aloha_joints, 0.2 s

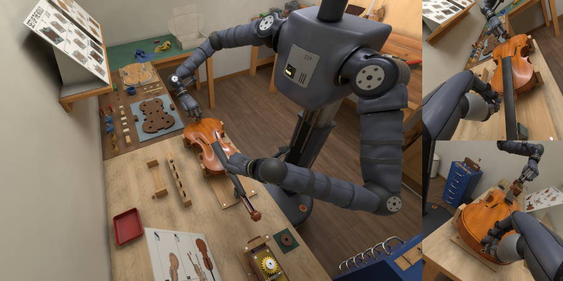R joints 45 65 -68 82 127 -73 -96, 416 -317 919, -12 20 -97, -9 97 21, 1, tips 16 39 125, 24 56 125, 7 54 126, -10 42 58, -21 41 53. L joints 19 41 -28 114 77 -68 -34, 432 114 981, 0 -21 -98, -30 93 -20, 0, tips 15 -42 124, 24 -50 125, 6 -50 125, -10 -41 60, -22 -40 55. Torso joints 808. Base. Camera 679 466 1610, -27 -63 -73, -89 44 -6
[0.338, 0.711, -0.497, 1.992, 1.336, -1.184, -0.591, 0.00, 0.015, -0.042, 0.124, 0.024, -0.050, 0.125, 0.006, -0.050, 0.125, -0.010, -0.041, 0.060, -0.022, -0.040, 0.055, 0.778, 1.137, -1.178, 1.432, 2.215, -1.274, -1.682, 0.01, 0.016, 0.039, 0.125, 0.024, 0.056, 0.125, 0.007, 0.054, 0.126, -0.010, 0.042, 0.058, -0.021, 0.041, 0.053, 0.808, 0.000, 0.000, 0.000]

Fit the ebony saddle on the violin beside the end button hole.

[0.338, 0.711, -0.497, 1.993, 1.336, -1.184, -0.591, 0.00, 0.015, -0.044, 0.123, 0.023, -0.048, 0.125, 0.006, -0.048, 0.124, -0.010, -0.041, 0.060, -0.021, -0.040, 0.055, 0.773, 1.126, -1.177, 1.410, 2.216, -1.278, -1.698, 0.00, 0.016, 0.048, 0.122, 0.023, 0.052, 0.124, 0.006, 0.048, 0.123, -0.011, 0.042, 0.058, -0.020, 0.040, 0.053, 0.808, 0.000, 0.000, 0.000]
